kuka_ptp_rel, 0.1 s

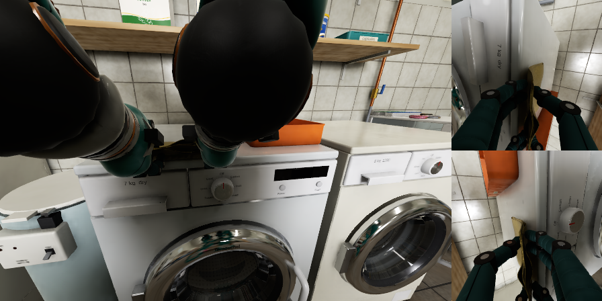R joints 143 22 -131 132 36 -87 -20, 492 -42 27, 90 0 -45, -45 1 -90, 2, tips 0 -14 147, 12 5 148, -12 6 148. L joints 134 33 -127 136 -152 94 150, 489 75 23, 89 1 -46, 46 1 89, 4, tips 0 15 147, 12 -7 148, -12 -6 148. Torso joints 399. Base. Head -10 18. Camera 190 -16 119, 94 -16 -31, -17 -99 0

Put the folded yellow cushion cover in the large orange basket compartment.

R: PTP_REL {A1 1.63, A2 3.10, A3 1.21, A4 -0.02, A5 1.81, A6 3.47, A7 -3.60}
R: GRIP(0.0)
R: SET_thumb({thumb_x 0.0, thumb_y 3.6, thumb_z -3.6})
R: SET_index({index_x 0.0, index_y -2.9, index_z -2.3})
R: SET_middle({middle_x 0.0, middle_y -3.1, middle_z -2.6})
L: PTP_REL {A1 2.13, A2 2.68, A3 1.21, A4 -0.02, A5 2.63, A6 -3.84, A7 -2.77}
L: GRIP(0.0)
L: SET_thumb({thumb_x 0.0, thumb_y -5.5, thumb_z -2.1})
L: SET_index({index_x 0.0, index_y 2.6, index_z -1.3})
L: SET_middle({middle_x 0.0, middle_y 2.2, middle_z -1.3})
